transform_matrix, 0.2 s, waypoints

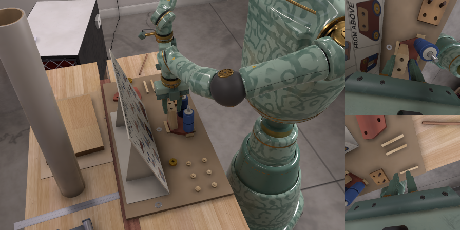R 348 -322 113, 0 0 -100, -25 -97 0, 20. L 407 -77 104, 1 0 -100, -100 8 -1, 38. Base. Camera 679 791 959, -21 -68 -70, -94 33 -3
right matrix: 0.968 -0.252 -0.004 0.348 -0.252 -0.968 -0.001 -0.322 -0.004 0.002 -1.000 0.113; gripper: 0.020
left matrix: -0.084 -0.996 0.013 0.407 -0.996 0.084 0.001 -0.077 -0.002 -0.013 -1.000 0.104; gripper: 0.038
base: 0.000 0.000 0.000

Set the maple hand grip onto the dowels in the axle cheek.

right matrix: 0.968 -0.252 -0.004 0.349 -0.252 -0.968 -0.001 -0.323 -0.004 0.002 -1.000 0.112
left matrix: -0.084 -0.996 0.011 0.407 -0.996 0.084 0.002 -0.077 -0.003 -0.010 -1.000 0.103; gripper: 0.043
